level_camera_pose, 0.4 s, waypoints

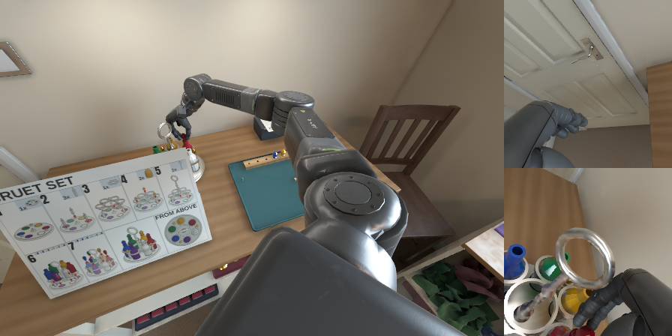R -256 465 593, 3 100 1, -98 2 21, 16, tips 16 28 125, 24 57 126, 6 62 126, -10 43 56, -22 42 51. L -578 145 78, 0 100 0, 81 0 -59, 96, tips 15 12 123, 21 -106 124, 4 -106 125, -13 -107 122, -28 -104 102. Base. Head -54 46. Camera 603, 2 73 68, 100 -2 0
R436616398503600501402502521016t500500500i500500500m500500500r500500500l500500500 L356536270500600500581500441096t500500500i500500500m500500500r500500500l500500500 B500500500 E500500

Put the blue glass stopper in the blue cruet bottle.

R443607404503600501404502527033t499495500i500514500m500507500r500499504l500499504 L356536269
